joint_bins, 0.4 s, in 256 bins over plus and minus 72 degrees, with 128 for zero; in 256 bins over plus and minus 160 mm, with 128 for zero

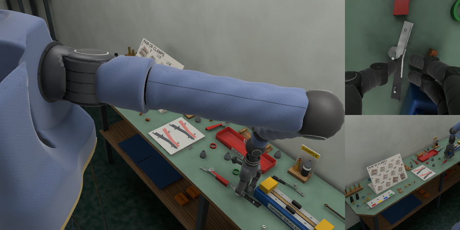R joints 70 93 -116 105 -45 -10 127, 363 -737 31, 0 -1 -100, 87 -50 0, 18, tips 0 -21 176, 15 20 178, -15 20 178. Torso joints 911. Base. Camera -581 -576 1163, 77 14 -63, 20 -98 2

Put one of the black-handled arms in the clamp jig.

127 127 127 127 129 128 128 31 128 128 128 128 128 128 128 128 128 128 128 128 128
